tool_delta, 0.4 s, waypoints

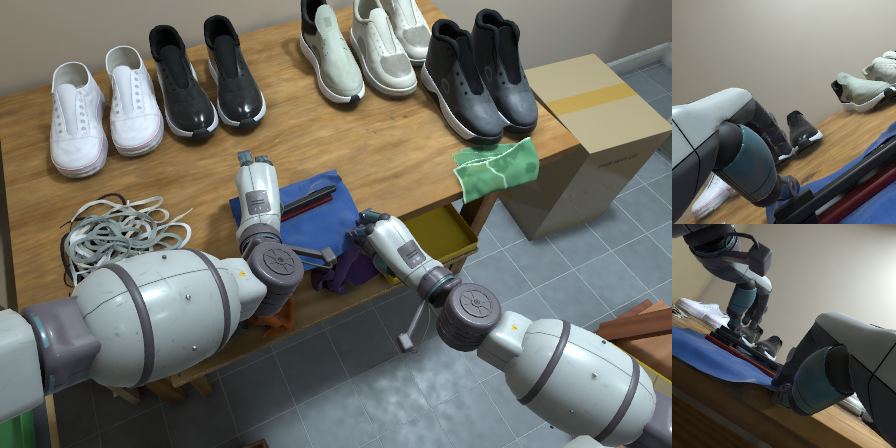R 52 718 458, -45 65 61, -38 -76 53, 0, tips 21 47 154, 31 64 155, 6 60 154. L -132 667 536, -19 71 68, 19 70 -69, 31, tips 21 -31 154, 29 -82 155, 6 -83 155. Base. Camera 1495, 1 83 56, 100 -1 0

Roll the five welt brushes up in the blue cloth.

R500500500t502518494i499488495m500496498 L500500500500500500499t501499500m500500500 B500500500
